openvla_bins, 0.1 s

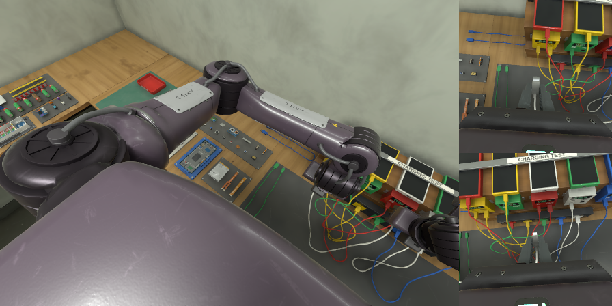R 454 186 525, 30 15 94, 77 55 -33, 11. L 282 87 600, 29 17 94, 77 55 -33, 14. Base. Camera 1586, 0 -52 -85

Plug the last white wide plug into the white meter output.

142 123 134 123 125 130 1 138 134 126 123 125 130 1 128 128 128
